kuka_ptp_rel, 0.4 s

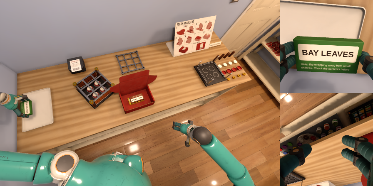R joints 76 75 -43 125 89 -93 -38, 423 -217 231, 31 8 -95, -26 97 0, 46, tips 0 -32 145, 12 32 147, -12 32 147. L joints 71 131 -97 87 120 -68 8, 163 712 152, 1 1 -100, -72 -69 -1, 94, tips 0 58 145, 12 -53 147, -12 -53 147. Torso joints 481. Base. Camera 191 20 974, 40 8 -91, 38 -92 8

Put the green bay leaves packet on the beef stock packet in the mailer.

R: PTP_REL {A1 0.11, A2 0.09, A3 0.10, A4 0.13, A5 0.09, A6 -0.06, A7 0.10}
R: GRIP(46.2)
L: PTP_REL {A1 -0.38, A2 1.24, A3 10.08, A4 20.91, A5 -7.56, A6 -0.03, A7 10.98}
L: GRIP(79.3)
